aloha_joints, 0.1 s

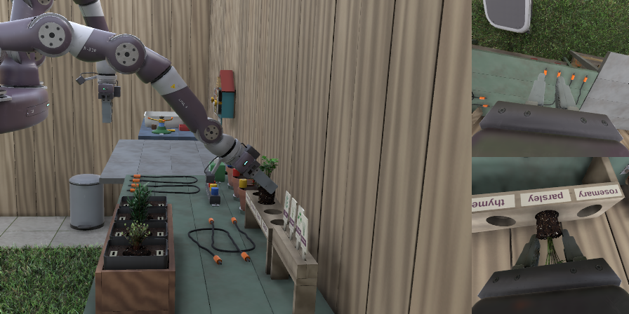R joints -9 77 12 49 -2 -8 2, 740 -81 162, 75 12 -65, -15 99 1, 45. L joints 51 14 37 102 0 26 -51, 273 452 263, 0 0 -100, 0 100 0, 24. Torso joints 867. Base. Camera 454 -1405 495, 15 97 -19, 99 -14 4
[0.893, 0.251, 0.649, 1.786, -0.004, 0.452, -0.892, 0.25, -0.155, 1.350, 0.217, 0.856, -0.029, -0.141, 0.035, 0.48, 0.867, 0.000, 0.000, 0.000]

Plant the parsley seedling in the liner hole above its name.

[0.894, 0.251, 0.649, 1.787, -0.003, 0.451, -0.893, 0.25, -0.155, 1.267, 0.242, 0.921, -0.027, -0.150, 0.033, 0.47, 0.867, 0.000, 0.000, 0.000]
